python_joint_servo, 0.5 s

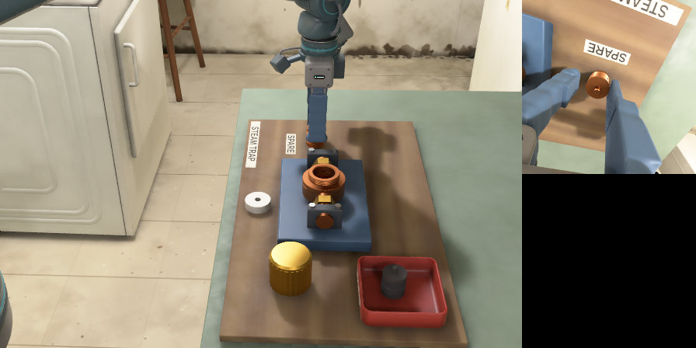R joints -38 68 50 0 62 35, 613 460 47, -1 0 -100, -6 100 0, 43. Torso joints 302. Base. Camera 643 -634 691, -10 82 -57, 99 11 -2
arm.servo_j([-0.668, 1.190, 0.878, -0.001, 1.077, 0.609])
arm.gripper.move(0.043)
torso.move(0.302)
base.move(0.000, 0.000, 0.000)

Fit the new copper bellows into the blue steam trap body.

arm.servo_j([-0.666, 1.181, 0.894, 0.005, 1.063, 0.604])
arm.gripper.move(0.028)
